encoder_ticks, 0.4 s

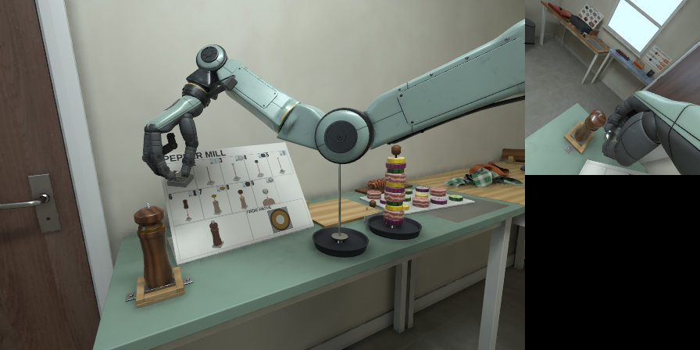R joints 5 61 66 33 -104 -46, 798 59 241, -1 0 -100, 56 83 0, 16, tips 19 38 148, 31 73 150, 7 73 149, -13 51 68. Torso joints 589. Base. Camera 404 488 325, 40 -90 -19, -92 -39 -6
2100,2737,2802,2421,862,1529,16,19,38,148,31,73,150,7,73,149,-13,51,68,589,0,0,2048

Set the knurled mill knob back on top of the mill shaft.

2057,2826,2622,2456,876,1382,1,20,50,145,30,66,148,8,68,148,-13,51,68,588,0,0,2048
